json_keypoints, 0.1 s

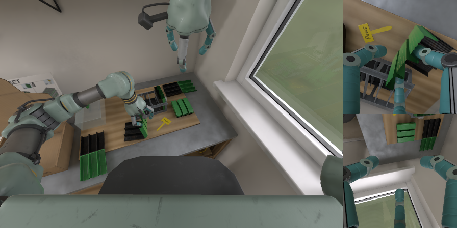R 444 -40 489, 28 -8 -96, 93 -24 29, 75, tips 0 -46 147, 39 22 147, -39 23 147. L 456 143 145, 2 -18 -98, -93 36 -9, 50, tips 0 33 147, 28 -16 147, -29 -17 147. Base. Head 0 54. Camera 99 3 679, 58 0 -81, 0 -100 0
{"right": {"points": [411.0, -31.0, 603.4, 400.4, -28.7, 474.9, 488.3, -51.8, 502.2], "thumb": [0.0, -45.9, 146.7], "index": [39.0, 22.4, 146.6], "middle": [-39.4, 22.6, 146.6]}, "left": {"points": [452.8, 164.3, 262.7, 422.9, 155.7, 141.6, 488.2, 130.8, 147.5], "thumb": [0.0, 33.0, 146.9], "index": [28.5, -16.3, 146.7], "middle": [-28.7, -17.3, 146.8]}, "base": [0.0, 0.0, 0.000], "head": [0.002, 0.943]}

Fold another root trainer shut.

{"right": {"points": [411.2, -30.8, 603.5, 400.3, -28.5, 474.9, 488.5, -51.7, 502.3], "thumb": [0.0, -46.3, 147.0], "index": [39.1, 22.3, 146.7], "middle": [-39.5, 22.5, 146.6]}, "left": {"points": [450.0, 186.9, 259.7, 422.8, 167.3, 139.5, 486.2, 143.6, 148.4], "thumb": [0.0, 31.8, 146.7], "index": [29.1, -16.7, 146.7], "middle": [-28.4, -15.8, 146.6]}, "base": [0.1, 0.0, 0.000], "head": [0.001, 0.942]}
